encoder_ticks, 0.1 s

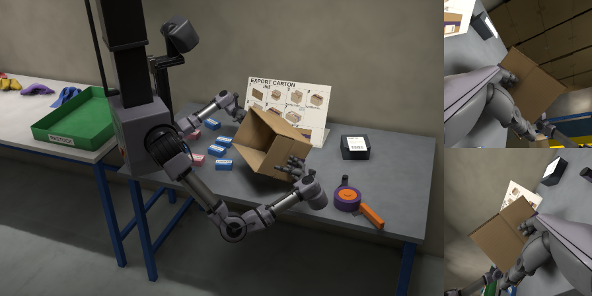R joints 24 32 88 119 -87 39, 495 -212 975, -50 85 16, 81 53 -26, 96, tips 15 -12 123, 26 109 122, 5 106 125, -16 106 122, -40 102 103. L joints 25 22 91 110 -88 44, 501 145 976, -54 -83 16, -79 56 26, 96, tips 15 12 123, 26 -110 122, 5 -106 124, -16 -107 121, -40 -102 103. Torso joints 358. Base. Camera -258 -1571 2043, 29 79 -54, 92 -38 -7
2317,2413,3046,3399,1055,2496,96,15,-12,123,26,109,122,5,106,125,-16,106,122,-40,102,103,2331,2301,3086,3294,1048,2543,96,15,12,123,26,-110,122,5,-106,124,-16,-107,121,-40,-102,103,358,0,0,2048

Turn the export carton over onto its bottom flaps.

2305,2419,3089,3381,1077,2707,96,15,-12,123,26,106,124,5,116,123,-16,107,122,-40,102,103,2322,2297,3125,3271,1062,2759,96,15,12,123,26,-109,124,5,-114,124,-16,-106,122,-39,-102,104,358,0,0,2048
